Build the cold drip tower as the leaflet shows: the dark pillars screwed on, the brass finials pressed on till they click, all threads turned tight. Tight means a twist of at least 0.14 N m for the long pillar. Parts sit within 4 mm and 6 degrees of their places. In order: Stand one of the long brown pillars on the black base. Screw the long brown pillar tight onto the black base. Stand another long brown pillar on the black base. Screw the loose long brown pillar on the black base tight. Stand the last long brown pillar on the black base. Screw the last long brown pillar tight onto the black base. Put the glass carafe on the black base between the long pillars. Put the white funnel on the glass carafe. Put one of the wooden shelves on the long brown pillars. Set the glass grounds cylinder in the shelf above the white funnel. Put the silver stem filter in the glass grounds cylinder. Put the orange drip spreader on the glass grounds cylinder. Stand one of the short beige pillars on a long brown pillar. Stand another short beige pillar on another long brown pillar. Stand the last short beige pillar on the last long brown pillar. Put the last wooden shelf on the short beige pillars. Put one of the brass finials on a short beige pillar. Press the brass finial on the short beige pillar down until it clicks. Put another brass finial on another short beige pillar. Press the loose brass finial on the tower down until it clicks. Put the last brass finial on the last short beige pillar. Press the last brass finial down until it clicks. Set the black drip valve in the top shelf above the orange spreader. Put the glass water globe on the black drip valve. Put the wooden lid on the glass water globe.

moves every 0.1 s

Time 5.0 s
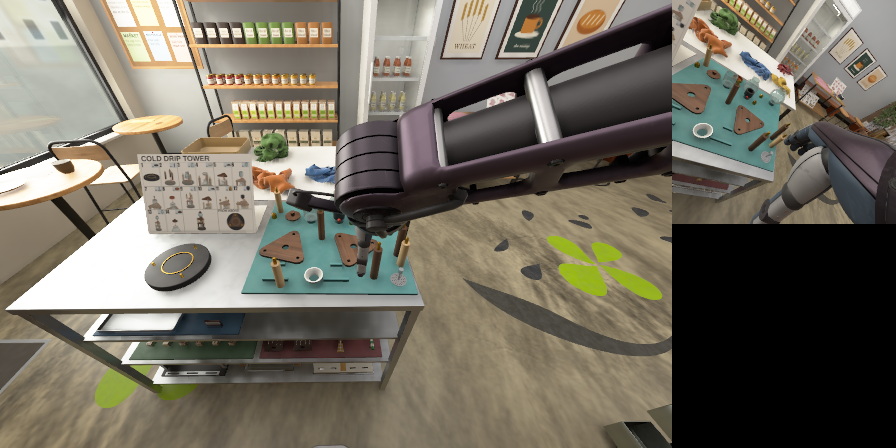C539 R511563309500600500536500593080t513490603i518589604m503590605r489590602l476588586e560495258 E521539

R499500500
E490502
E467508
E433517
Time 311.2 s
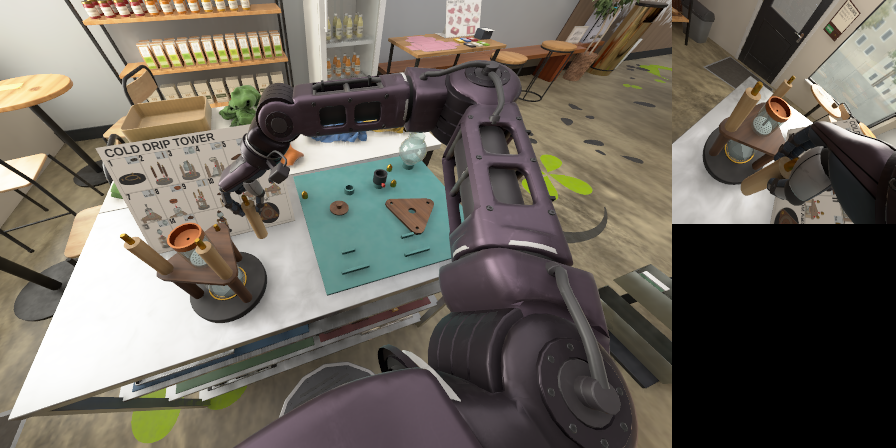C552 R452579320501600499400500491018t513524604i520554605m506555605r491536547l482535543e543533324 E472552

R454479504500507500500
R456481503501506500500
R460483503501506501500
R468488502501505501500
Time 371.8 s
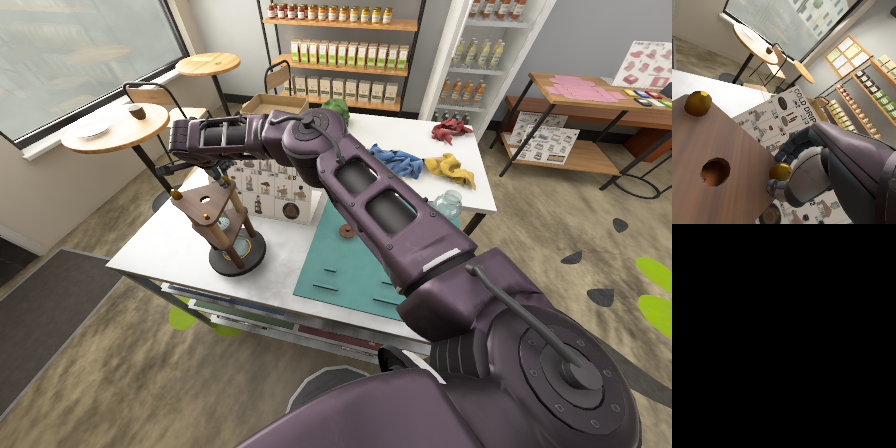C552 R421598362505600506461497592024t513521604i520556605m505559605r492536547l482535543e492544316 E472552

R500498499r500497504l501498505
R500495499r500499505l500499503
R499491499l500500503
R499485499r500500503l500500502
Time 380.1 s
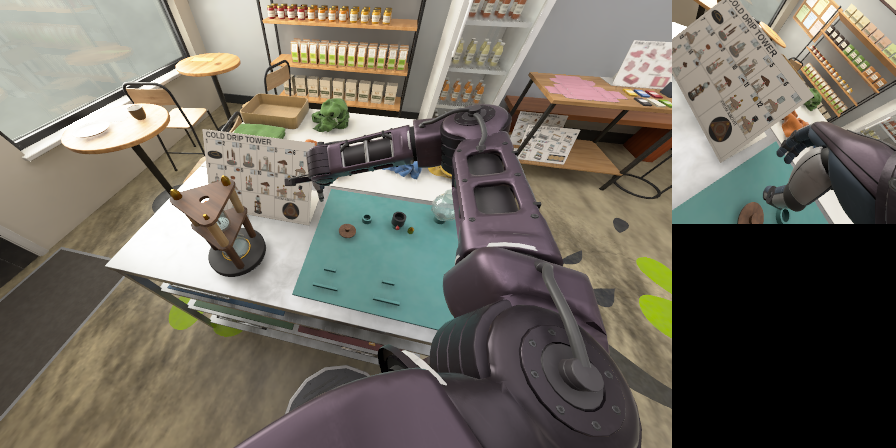C552 R488613366502600503489497599037t513514604i520564605m505564605r492534555l482533550e550545324 E472552

R550521501499506500500
R551520501499506500500
R550520501500506500500
R550521501500506500500e531505484
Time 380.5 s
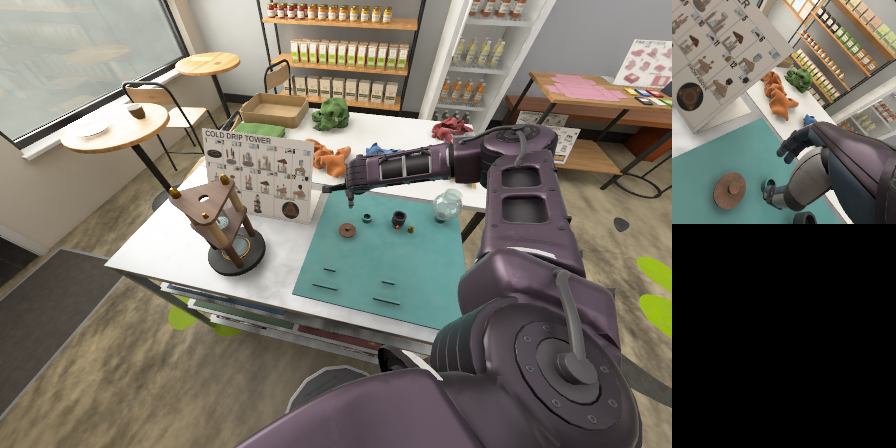C552 R510622367502600502498498600037t513514604i520564605m505564605r492534555l482533550e566550318 E472552

R550521502500506501500
R550521502499506501500
R550520502499506500500
R551520502500506500500
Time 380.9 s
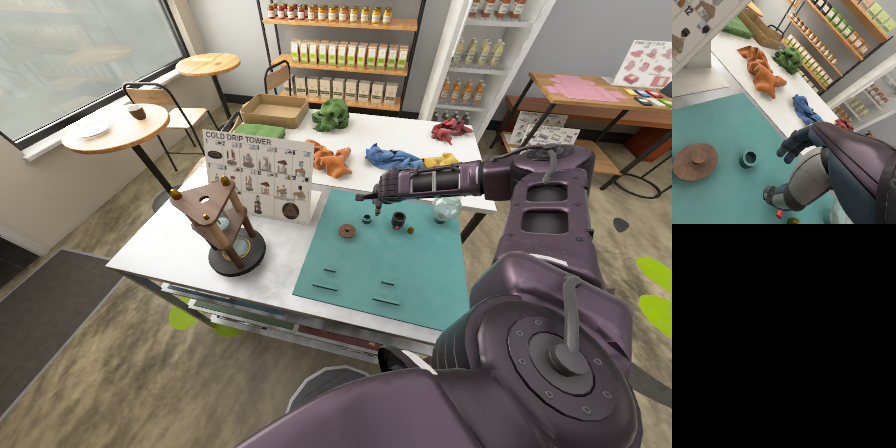C552 R532632368501600501507499600037t513514604i520564605m505564605r492534555l482533550e577554311 E472552

R550520501500507500500
R550520501500507500500
R549521502500506501500
R547521502500505501500
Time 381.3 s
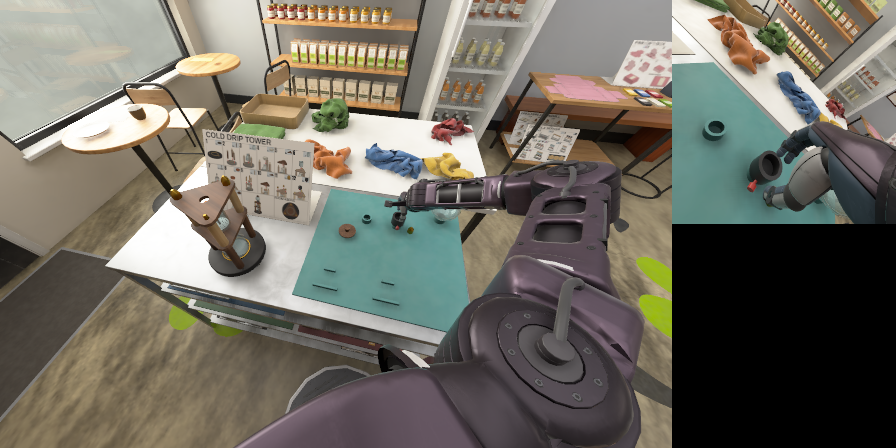C552 R554641370500600500517500599037t513514604i520564605m505564605r492534555l482533550e584556305 E472552

R542521501500505500500
R528521501500504500500e498505501
R514521500e492505507
R505515500e493506506
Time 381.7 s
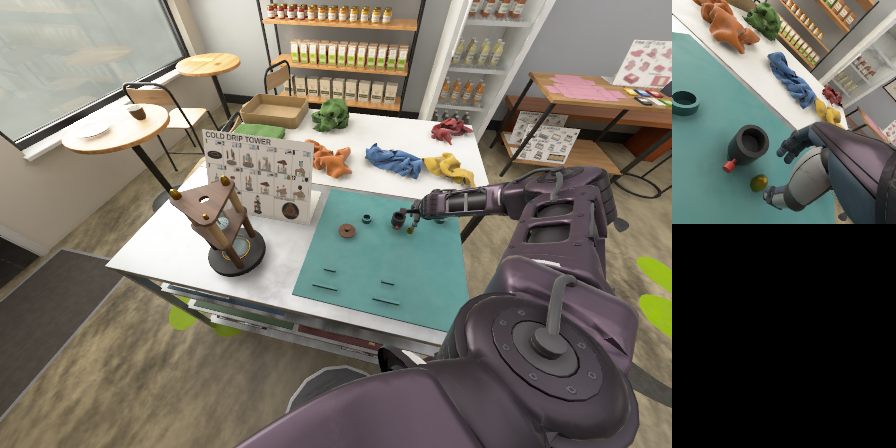C552 R565651370500600500521500598037t513514604i520564605m505564605r492534555l482533550e584559305 E472552

R501510499
R500504499
hold
hold
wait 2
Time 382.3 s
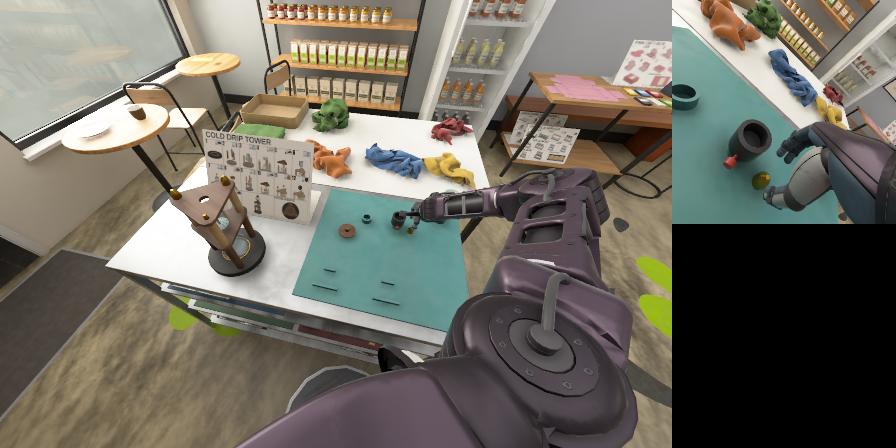C552 R565652370500600500521500598037t513514604i520564605m505564605r492534555l482533550e583560305 E472552

R498499500
hold
hold
hold
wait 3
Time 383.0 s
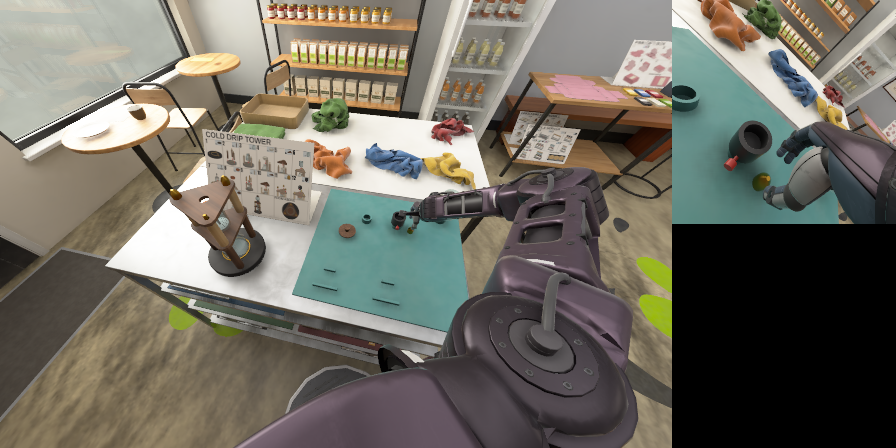C552 R565652370500600500521500598037t513514604i520564605m505564605r492534555l482533550e583560306 E472552

R499505499
R500512499500501500500
R500519500
R500522500t500506500i500495500m500494500
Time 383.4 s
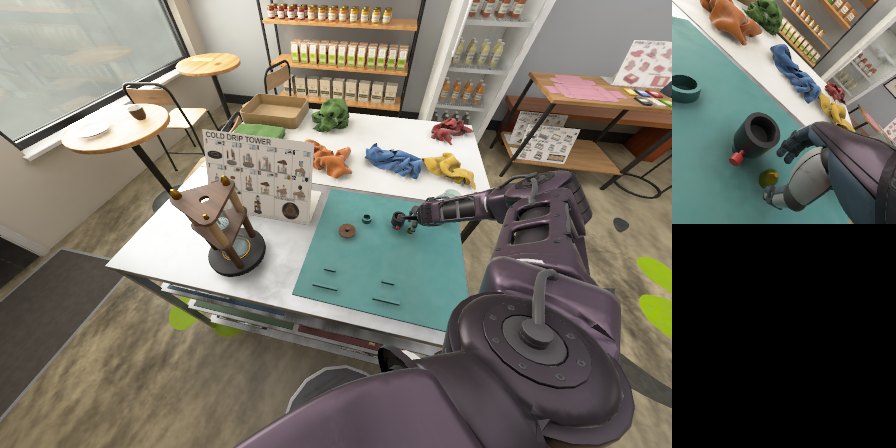C552 R565659371500600500522500598037t513514604i520564605m505564605r492534555l482533550e580563307 E472552

R500519499t500512500i500489500m500488500
R499512498t500512500i500489500m500488500
R499506498t500510500i500490500m500494500
Rt500498500i500495500
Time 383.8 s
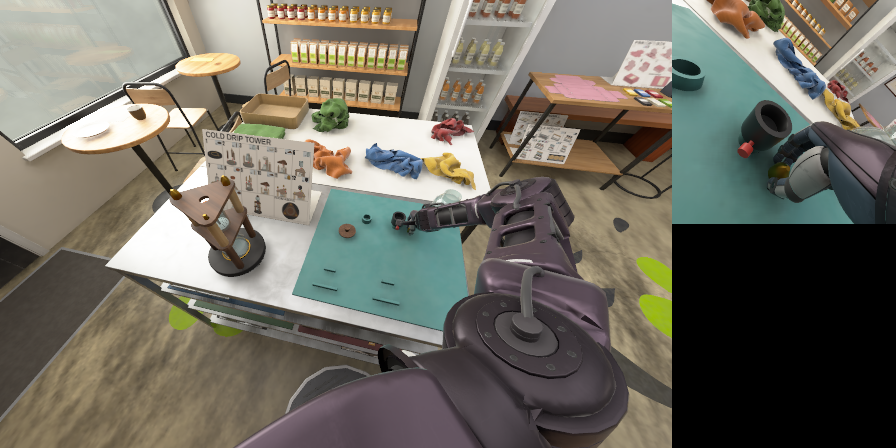C552 R565663370500600500522500598016t513524605i521552605m505554606r492534555l482533550e577567308 E472552

Rt500502499i499500500m500497499
Rt501507498i499498499m500494498r500500499l500501499
Rt501511497m500494498r500500497l501500498
Ri499497499
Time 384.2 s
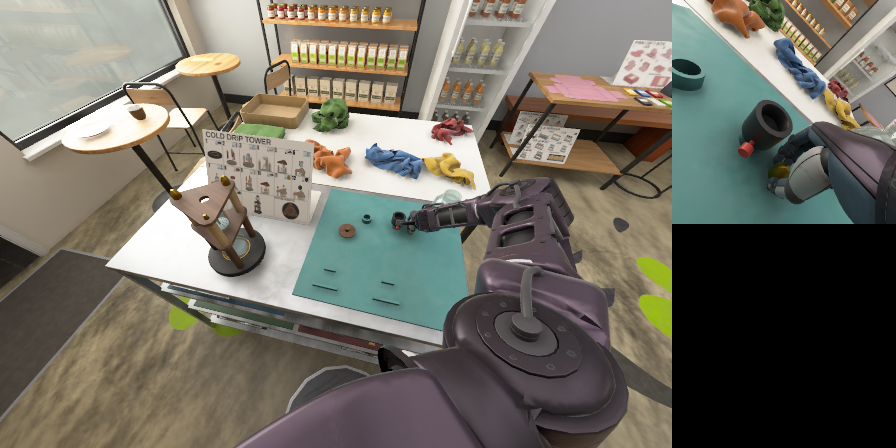C552 R565663370500600500522500598015t513524604i520552605m505553606r492534554l482533549e577567308 E472552

Rt501511497i499496499m500494498l501500498
Rr500500498l500500498
R500498499m500493498r500500498l500500498
R500493500r500500498l500500498
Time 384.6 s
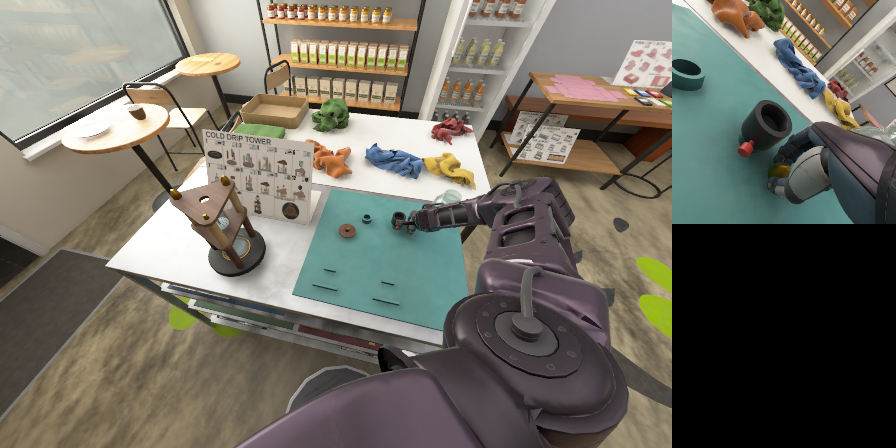C552 R565663370500600500522500598015t513525604i520552605m506553606r492534551l482533546e578567308 E472552

R500485500
R499472499t500510497r500500498l500500498
R497463498
R490463496500498500500
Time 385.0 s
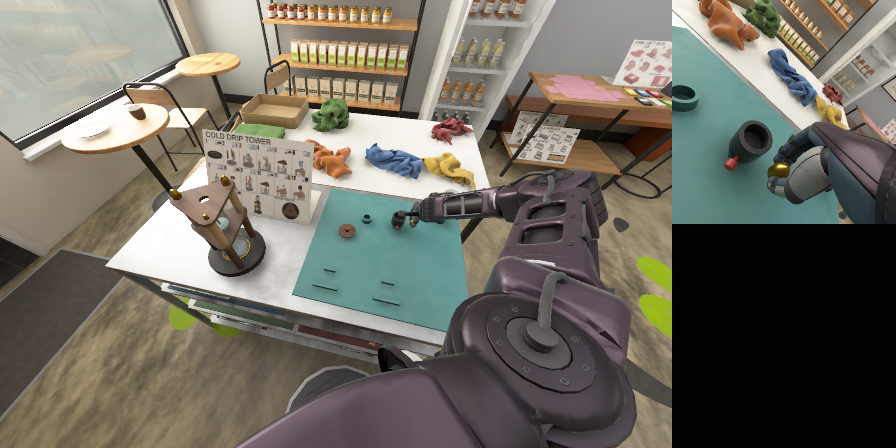C552 R564650370500600500522500598015t513525604i520552605m506553606r492534549l482533544e583561305 E472552

R481468494500496500500t500512496i499495498m499493496r500501498l500501499
R468474492500494500500t500514496i499494498m499492496e504488498
R457478489500492500500
R450480488499491500500r499501499l500501499
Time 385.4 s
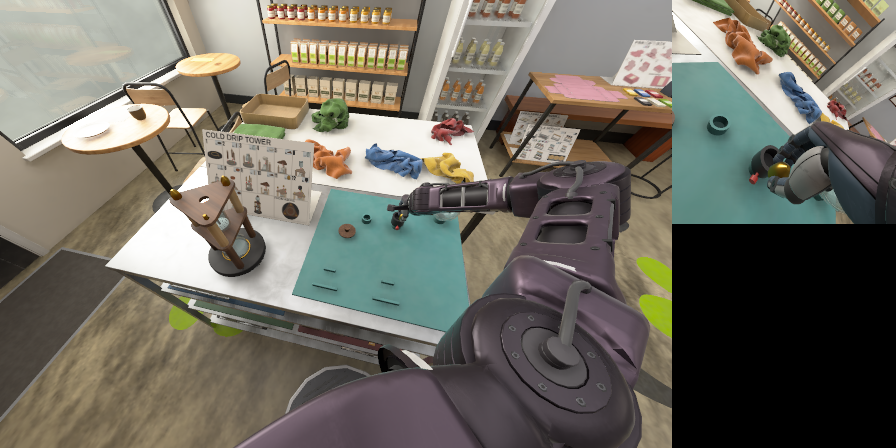C552 R550640366500600501512499599014t514525604i520552605m505552605r492535548l482534544e585555303 E472552

R450481487499491500500t499514496
R450480487500491500500
R451481487500491500500
R450481487500491500500e485494514
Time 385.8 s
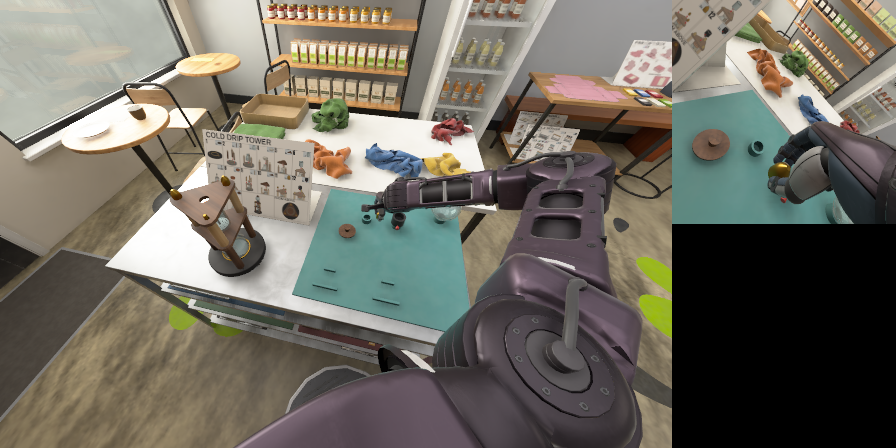C552 R528631361500600500498500600014t513525604i520552605m505552605r491535547l482535543e582554307 E472552

R450481487500491500500e483493515
R450480487500490500500e479495516
R450481487499490500500e476494517
R450481487499491501500e474493517
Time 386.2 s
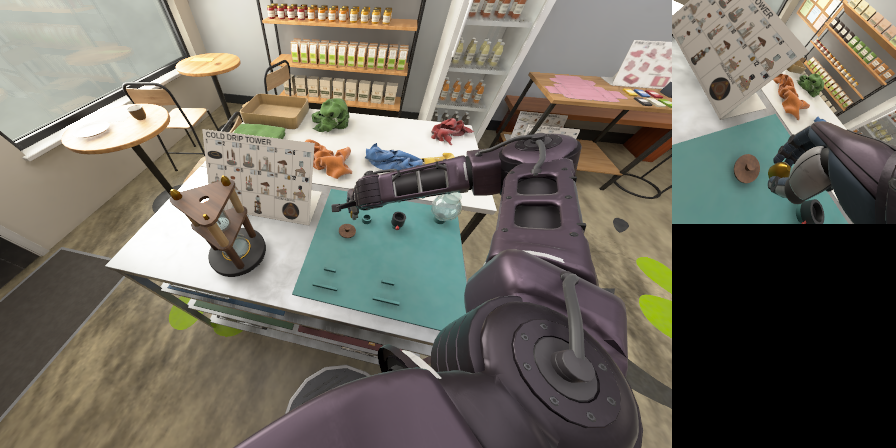C552 R507623355500600500484500599014t513525604i520552605m505552605r491535547l482535543e572552315 E472552

R451480487500491501500e472493516
R450480486500491500500e470492516
R450480487500491500500e466492515
R451481487500491500500e466491513
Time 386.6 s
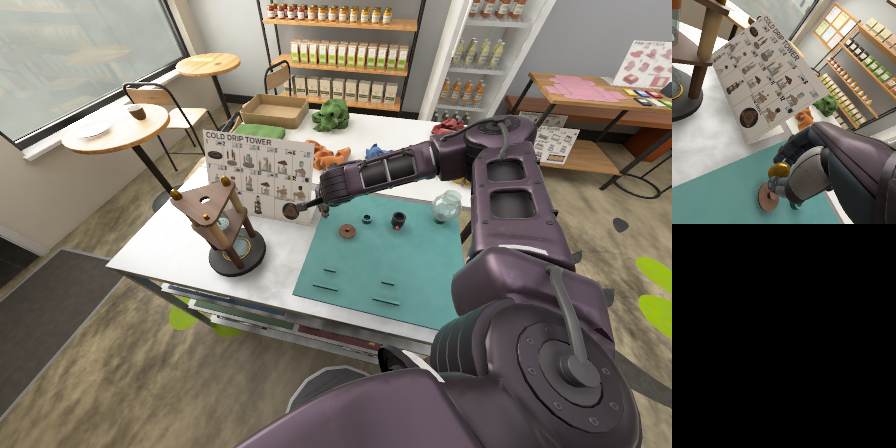C552 R486615350500600500471500596014t513525604i520552605m505552605r491535547l482535543e559549321 E472552

R451481487500490501500e465490511
R451480487500490501500e464489509
R451480486500491500500
R451480486500491500500
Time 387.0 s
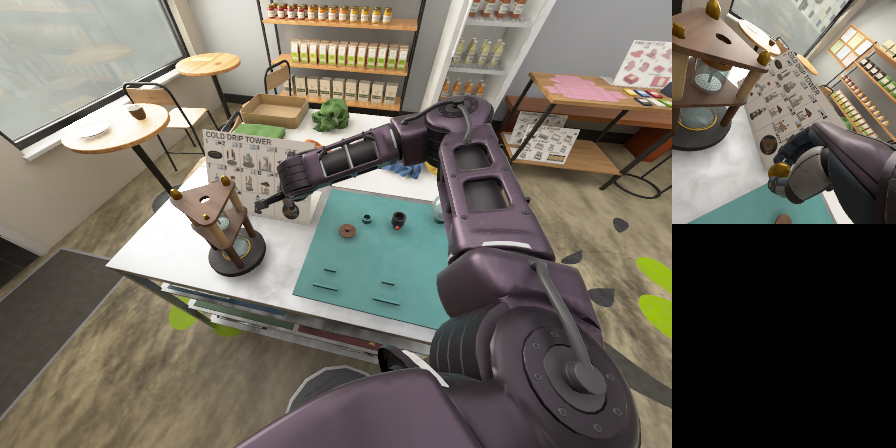C552 R465606344500600500457500591014t513525604i520552605m505552605r491535547l482535543e542544326 E472552

R451480486500491500500
R451480487500491501500e459488500
R450480487501491501500
R451481486501491500500
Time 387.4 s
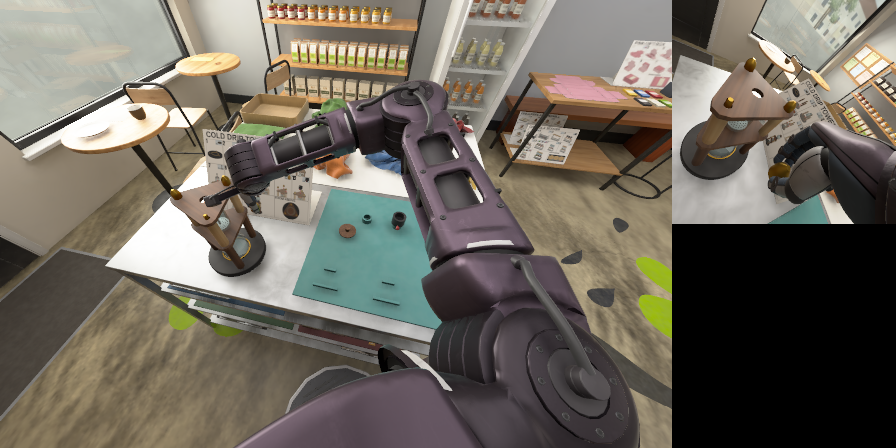C552 R443598339500600500445500584014t513525604i520552605m505552605r491535547l482535543e525539326 E472552

R452481486500491500500
R454481487500491501500
R458482488500492501500
R466486490500494501500e472495491
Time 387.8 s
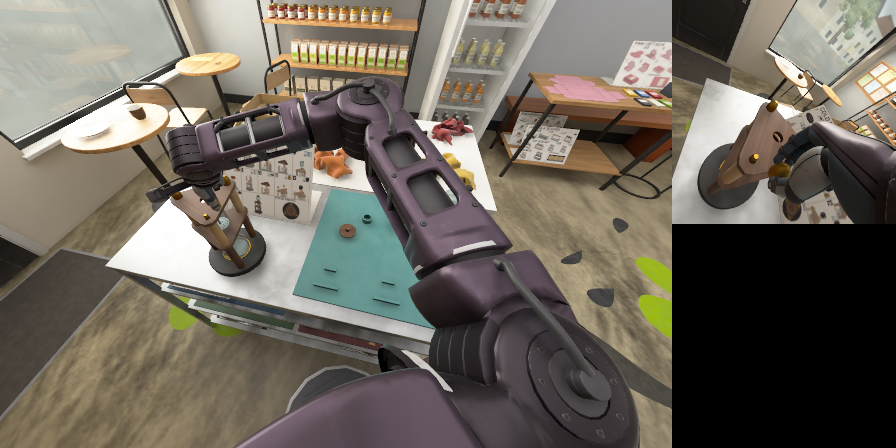C552 R424591334500600499435500576014t513525604i520552605m505552605r491535547l482535543e509537322 E472552

R475490492501495501500e479494492
R484494494501497500500
R491496496500498500500t499513496r500501500
R496497498
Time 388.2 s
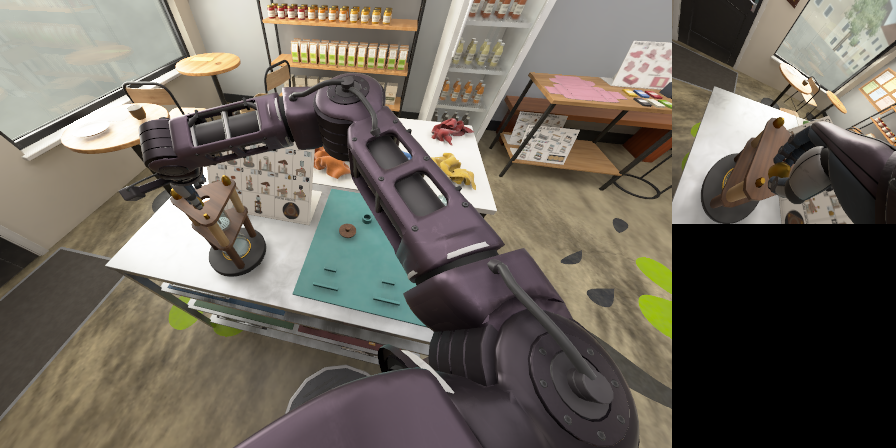C552 R418588332500600500432500573014t512525604i520551605m505552605r491536547l482535543e502535320 E472552

hold
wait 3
R500500498
R501500498
R501500498
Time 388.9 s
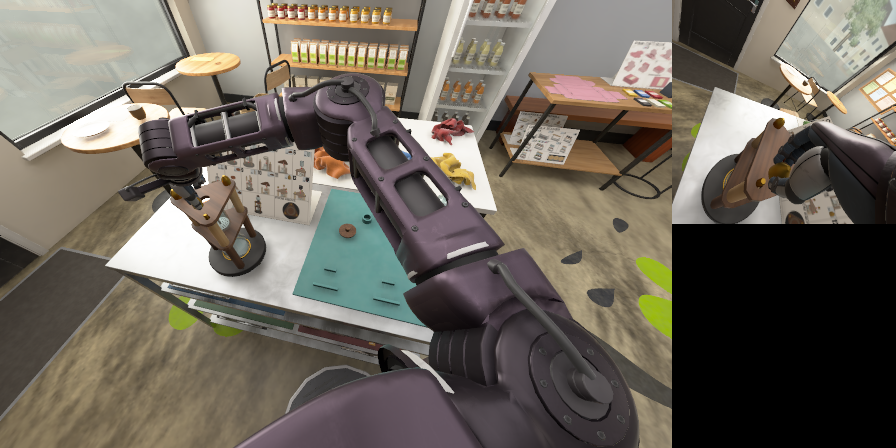C552 R418588332500600500432500573014t512525604i520551605m505553605r491536547l482535543e502535320 E472552

hold
hold
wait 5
R500505497502500500500
R500511497503500499500
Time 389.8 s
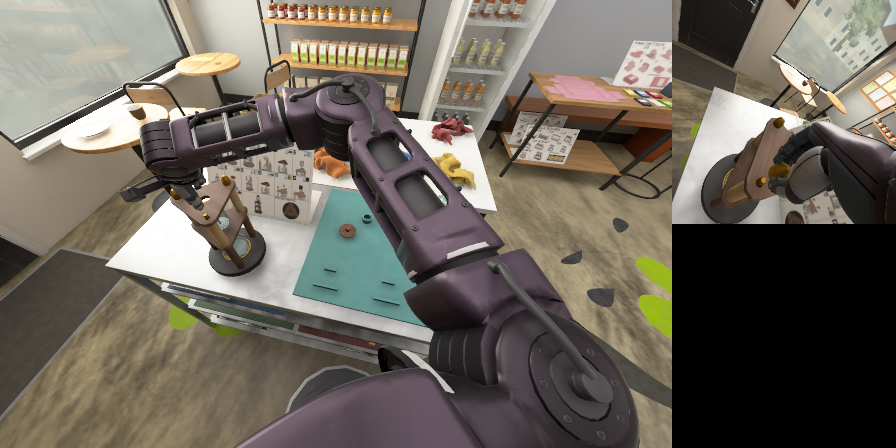C552 R418589332499600501432499574014t512525604i520551605m505553605r491536547l482535543e502536320 E472552

R500515497503500499500
R499515498
R500513498
R500510499
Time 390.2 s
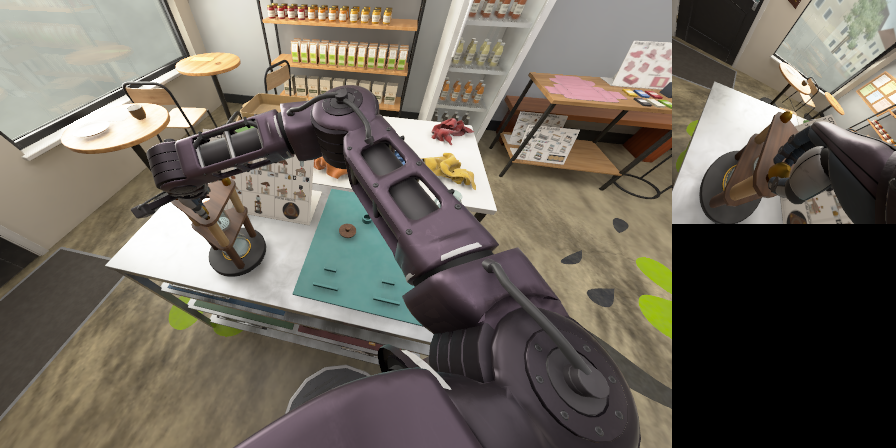C552 R418596331500600503432498573014t512525604i520551605m505553605r491536547l482535543e501539320 E472552

R500508499
R500506499
R500504498
hold
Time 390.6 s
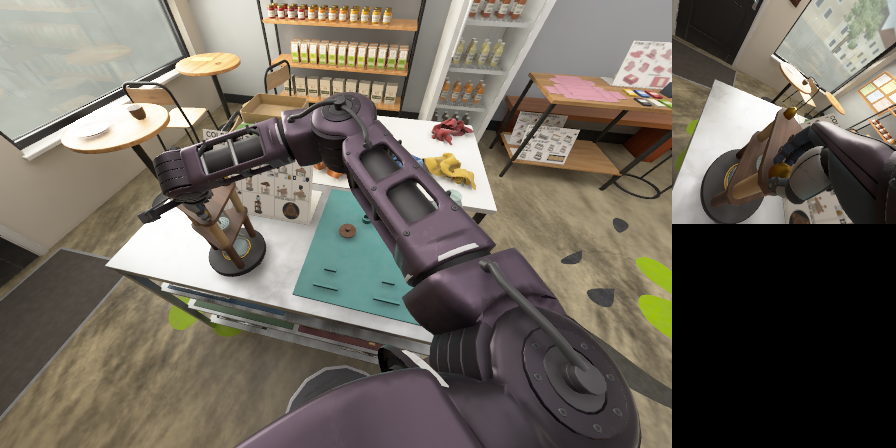C552 R418598331500600503432498574014t512525604i520551605m505553605r491536547l482535543e501541320 E472552

hold
hold
R500499499t500507498i500497499m500496498
R500497499t501500500i500500501m500499500
R500494499t500498500i500502500m500502500
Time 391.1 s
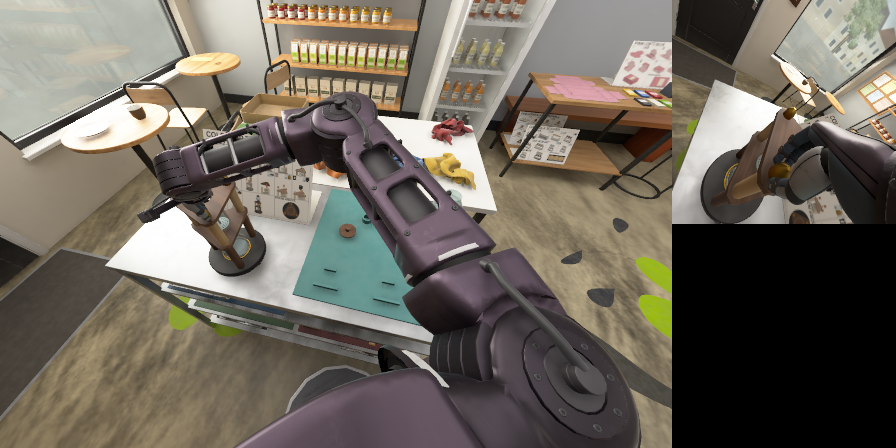C552 R419598331500600503432498574016t512524604i520552606m504553606r491536547l482535543e501541320 E472552

R500490499t500496500i500504500m500504500
R499485499t499496500i500505500m500505500
R498482500i500504500
R495485504t500499500i500503500m500503500r500500501l500499502
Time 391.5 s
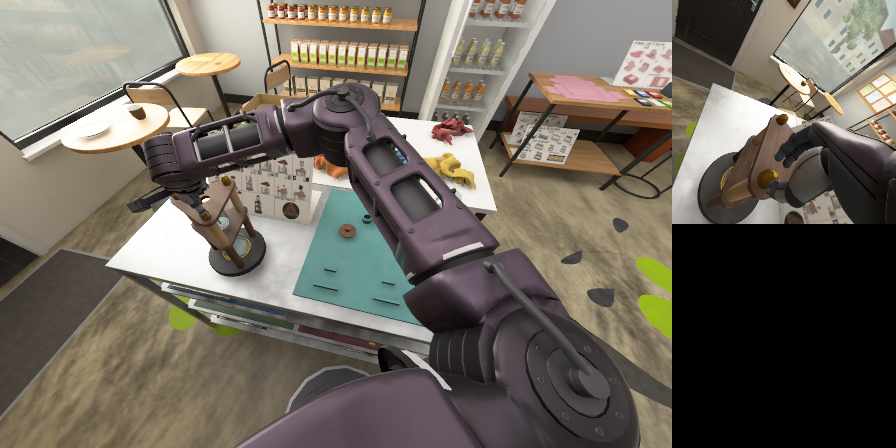C552 R418592332500600503432498574025t512520604i520557605m505558606r491536547l482535543e501538320 E472552

R492491508t501499500i500502500r500498505l500499505e495496497
R492497508m501501500r500499503l500500504e494498497
R494502505i500501500r500498505l500500502
R497504502r500499504l500500501
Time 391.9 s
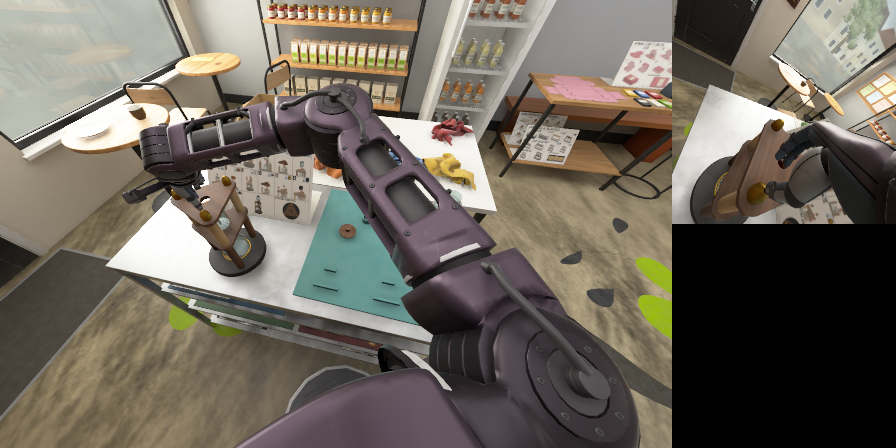C552 R415591335501600503432498573026t513520604i520559605m505559606r491534552l481534547e499538319 E472552

R499505500l500500501
R500506499
R500508498r500500501l500500501
R500511499r500500501
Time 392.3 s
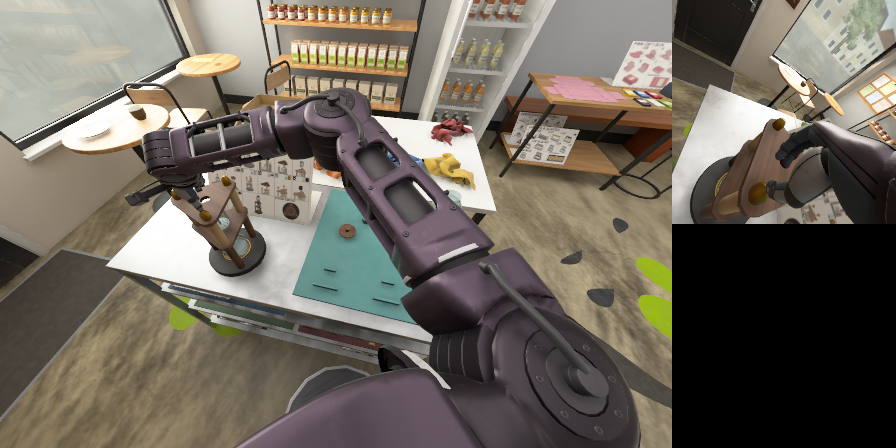C552 R415593336500600503432498573025t513521604i520559605m505559606r491534555l481534548e498539319 E472552

R500513500l501500501
Rl501499502
R499512501t500497502
Rt500496502
Rt500495502
R499511501t501494502
